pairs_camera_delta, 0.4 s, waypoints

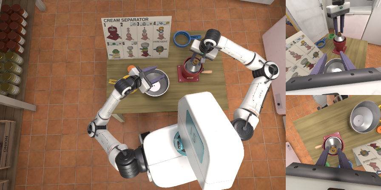R 305 -193 1099, 0 23 97, -89 -44 11, 38. L 83 -123 1046, 67 -33 66, 57 80 -19, 56. Base. Camera 1979, 0 -23 -97

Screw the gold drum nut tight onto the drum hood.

R: position x=+0 y=+0 z=+0 rotation rx=-0.2 ry=-11.5 rz=-49.2 | L: position x=+0 y=+0 z=+0 | base forward=+0 left=+0 turn_left=+0.0
